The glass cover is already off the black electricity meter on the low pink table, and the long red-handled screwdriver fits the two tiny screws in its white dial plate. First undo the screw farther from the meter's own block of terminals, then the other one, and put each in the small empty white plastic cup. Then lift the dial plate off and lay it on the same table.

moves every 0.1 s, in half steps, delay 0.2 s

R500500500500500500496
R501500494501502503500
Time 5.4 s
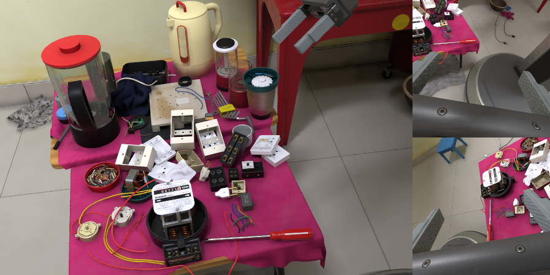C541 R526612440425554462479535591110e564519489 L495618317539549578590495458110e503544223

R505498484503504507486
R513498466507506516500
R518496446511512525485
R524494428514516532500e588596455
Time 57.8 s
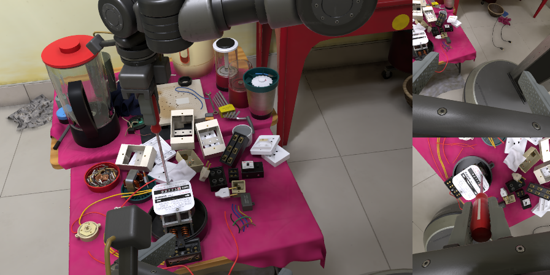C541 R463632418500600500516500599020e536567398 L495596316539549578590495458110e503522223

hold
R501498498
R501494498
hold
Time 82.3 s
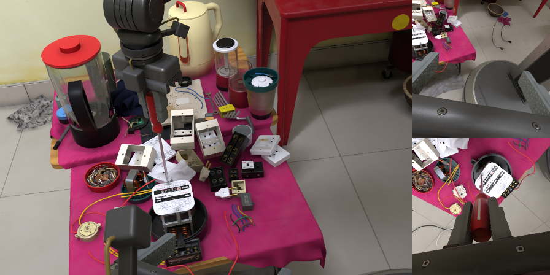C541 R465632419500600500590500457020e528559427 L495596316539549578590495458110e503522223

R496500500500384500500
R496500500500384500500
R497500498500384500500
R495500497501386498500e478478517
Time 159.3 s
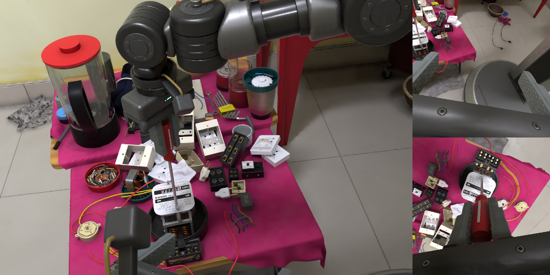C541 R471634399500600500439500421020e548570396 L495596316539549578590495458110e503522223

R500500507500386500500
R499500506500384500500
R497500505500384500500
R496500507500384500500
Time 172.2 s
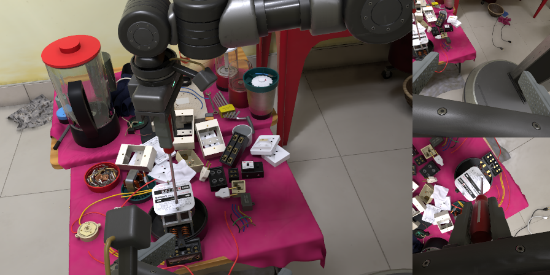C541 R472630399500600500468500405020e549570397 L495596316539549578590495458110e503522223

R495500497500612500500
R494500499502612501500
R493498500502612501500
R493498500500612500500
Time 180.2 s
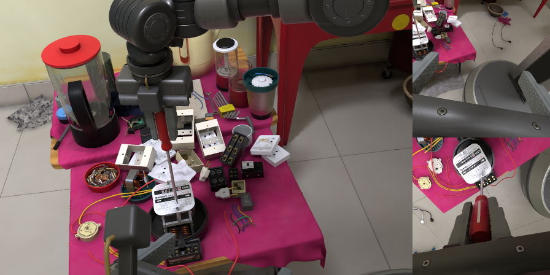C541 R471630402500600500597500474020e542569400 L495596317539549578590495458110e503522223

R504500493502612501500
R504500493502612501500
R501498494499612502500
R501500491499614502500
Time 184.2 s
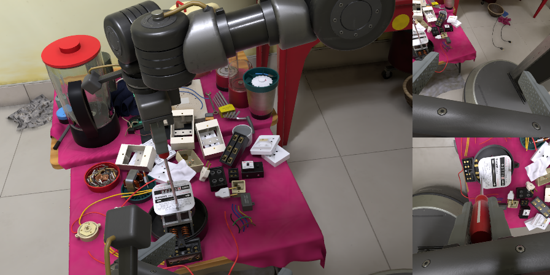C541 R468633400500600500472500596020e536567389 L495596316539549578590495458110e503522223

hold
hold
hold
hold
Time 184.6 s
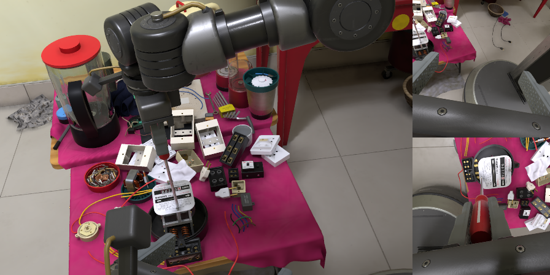C541 R468634400500600500472500596020e536567389 L495596316539549578590495458110e503522223

hold
hold
hold
Re493496489
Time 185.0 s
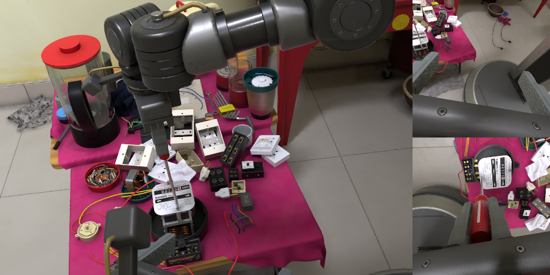C541 R468634400500600500472500596020e536567388 L495596316539549578590495458110e503522223

Re481492477
Re475488471
Re475488468
R501500498500482500500
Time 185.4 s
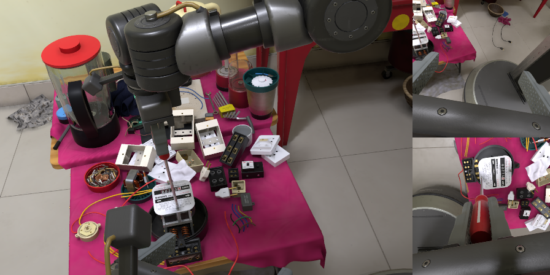C541 R468634400500600500472500596020e535566386 L495596316539549578590495458110e503522223

R502500497500440500500
R505500496500404500500
R506500494500390500500
R508500495500386500500
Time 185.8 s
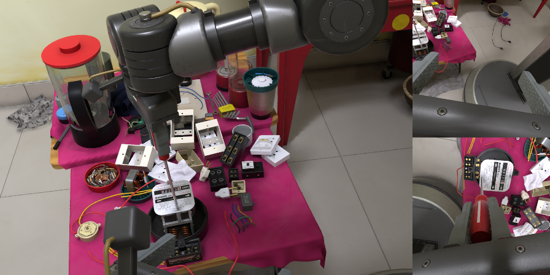C541 R468634399500600500446500584020e533565384 L495596316539549578590495458110e503522223

R508500495500386500500
R508500498500388500500
R509500501500388500500
R509500501498388499500
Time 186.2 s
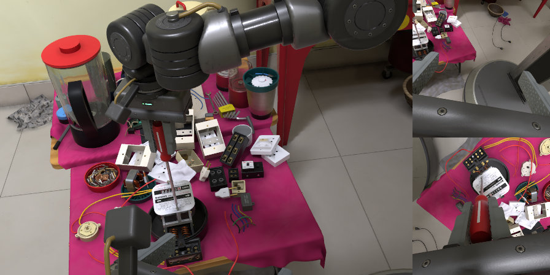C541 R470634398500600500401500515020e541568391 L495596316539549578590495458110e503522223

R508500502500386500500
R506500506500388500500
R506500506500390500500
R505500508500390500500
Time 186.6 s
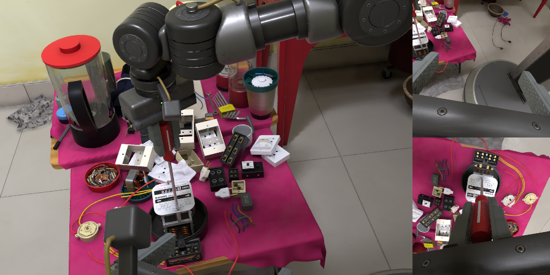C541 R471634398500600500424500435020e547569395 L495596316539549578590495458110e503522223

R504500509500390500500
R502500508500388500500
R499500506500388500500
R498500508500388500500
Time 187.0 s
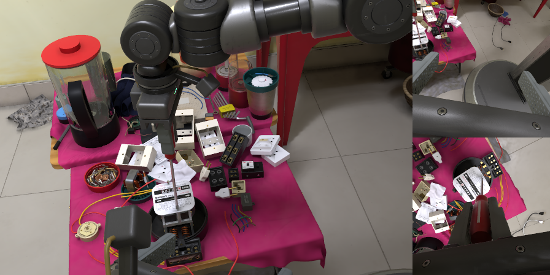C541 R472634400500600500496500400020e549570397 L495596316539549578590495458110e503522223

R495500509500388500500
R494500506500388500500
R494500506500388500500
R493500503500388500500
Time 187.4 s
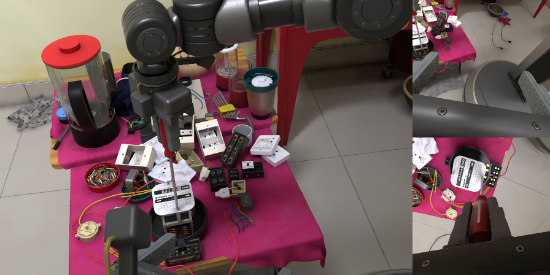C541 R471634402500600500572500430020e548570399 L495596316539549578590495458110e503522223

R492500502500388500500
R491500499501388498500
R491500499500388500500
R492500498500390500500e470490526
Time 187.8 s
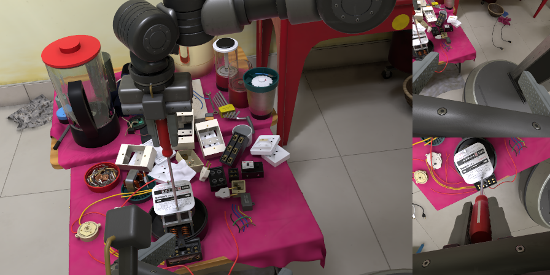C541 R470634402500600500600500508020e543569403 L495596316539549578590495458110e503522223

R493500496500390500500e469488528
R494500494500388500500
R497500493500388500500
R499500495499400497500
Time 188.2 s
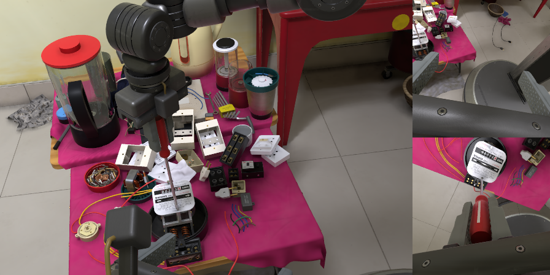C541 R468634401499600500560500580020e537566409 L495596316539549578590495458110e503522223

R500500496501426498500
R499500497500456500500e489492514
R499500497500480500500
R498496499
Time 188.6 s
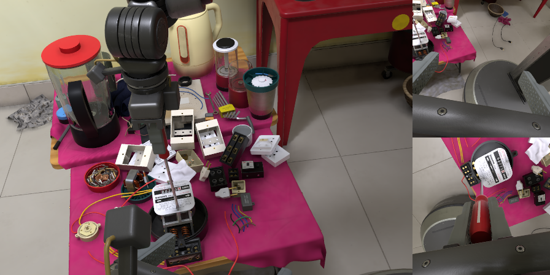C541 R468634400500600500500500600020e529562418 L495596316539549578590495458110e503522223

R500490500
R499486502500518500500e505508480
R496486502501560503500e528522438
R502490504500598500500e549530415
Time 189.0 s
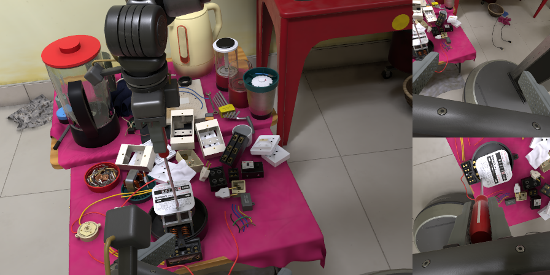C541 R468632400500600500496500600020e529562418 L495596316539549578590495458110e503522223

R509492508501614498500e549524429
R509492508503614499500
R508496507502614501500
R507498504500612500500
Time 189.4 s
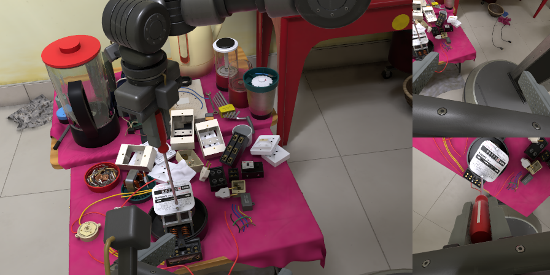C541 R468630401500600500562500579020e536567404 L495596316539549578590495458110e503522223

R510498503500614500500
R509498501502612501500
R508500498502610501500
R507500497500612500500
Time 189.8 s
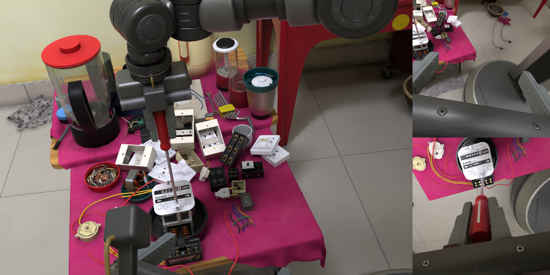C541 R470630402500600500600500505020e543569399 L495596316539549578590495458110e503522223

R507500497500612500500
R505498496500612500500
R504498493500610500500
R505500491500612500500
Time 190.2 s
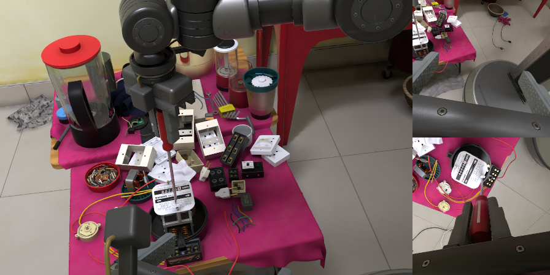C541 R471630402500600500571500429020e548570397 L495596316539549578590495458110e503522223

R502500492500612500500
R500500493500612500500
R498498492500610500500
R495498492500612500500
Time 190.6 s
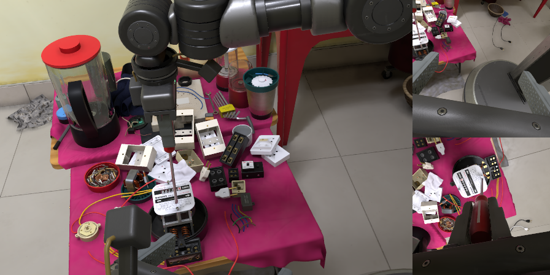C541 R472630400500600500494500400020e550570397 L495596316539549578590495458110e503522223

R494500494500612500500
R493500496500614500500
R493500496500612500500
R492498498500614500500
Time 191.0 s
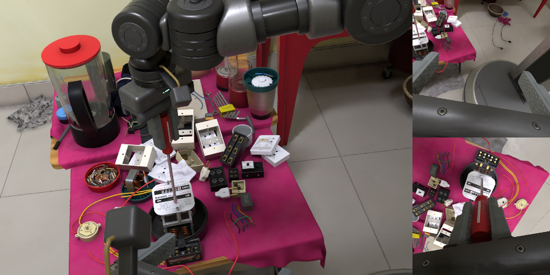C541 R471630399500600500422500437020e548570396 L495596316539549578590495458110e503522223

R494498499501612498500
R493500500501612498500
R492500502500612500500
R492498505500614500500
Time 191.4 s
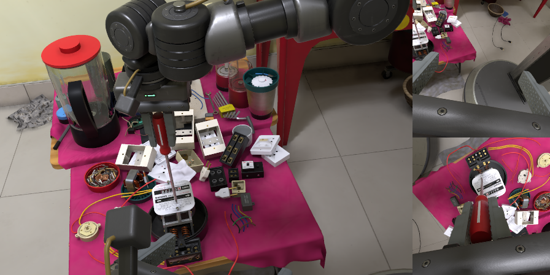C541 R470630398500600500401500516020e543569395 L495596316539549578590495458110e503522223

R494498506500612500500e469492486
R496500507503608499500e481494493
R499500506501596498500e489498498
R499498506500580500500e496498500
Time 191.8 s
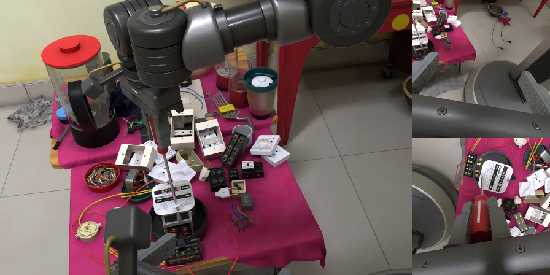C541 R468630399500600500447500585020e536567391 L495596316539549578590495458110e503522223

R500500504500554500500e500502500
R501500503500532500500
hold
hold
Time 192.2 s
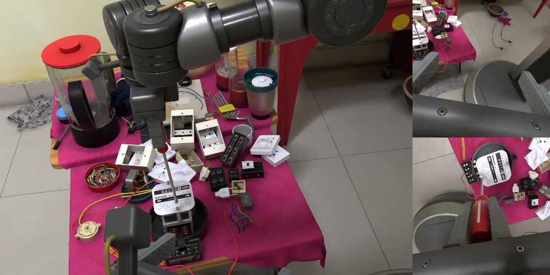C541 R468630400500600500495500600020e534566391 L495596316539549578590495458110e503522223

R500506500500500500500
R500514500
R500514500
R500510500
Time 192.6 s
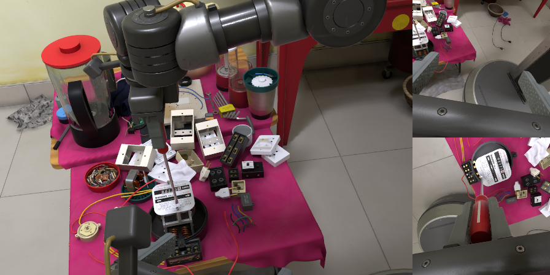C541 R468631400500600500499500600020e534566390 L495596316539549578590495458110e503522223

R500508500
R500508500
hold
hold
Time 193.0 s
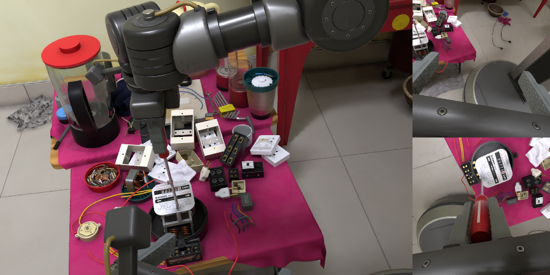C541 R468633400500600500499500600020e534566386 L495596316539549578590495458110e503522223

hold
hold
hold
hold
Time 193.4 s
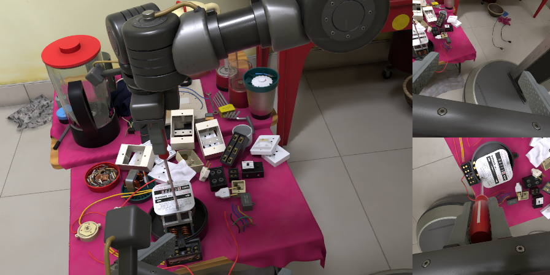C541 R468634400500600500499500600020e534566386 L495596316539549578590495458110e503522223

hold
Re495498492
Re485492482
Re479490473
